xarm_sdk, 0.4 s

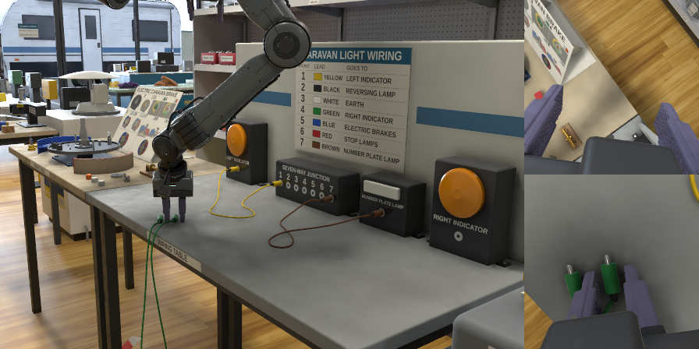R 148 -123 817, 28 17 -95, 51 -86 0, 26. L 777 151 1337, 46 22 -86, 28 -96 -10, 94. Base. Camera -988 -899 1229, 88 41 -22, 43 -90 1
right.set_servo_cartesian([148.1, -123.1, 816.8, -179.8, -19.1, 30.8])
right.set_gripper_position(239)
left.set_servo_cartesian([776.7, 150.6, 1337.4, -173.6, -29.9, 13.1])
left.set_gripper_position(850)
base.move(0.0, 0.0, 0.0)

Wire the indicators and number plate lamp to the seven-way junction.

right.set_servo_cartesian([148.2, -123.1, 817.0, -179.8, -19.1, 30.8])
right.set_gripper_position(4)
